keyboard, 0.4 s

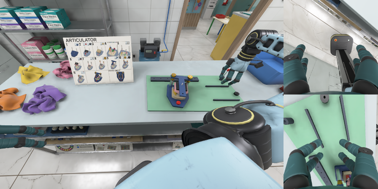R 489 389 444, -1 100 0, -30 -1 -95, 38, tips 19 -27 131, 19 27 131, -19 27 131, -19 -27 131. L -345 298 53, 0 100 0, 84 0 55, 112, tips 19 66 131, 19 -66 131, -19 -66 131, -19 66 131. Base. Head -33 50. Camera 512, 0 76 65, 100 0 0

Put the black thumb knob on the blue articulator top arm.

R> d76 f41 s14 q9 x1
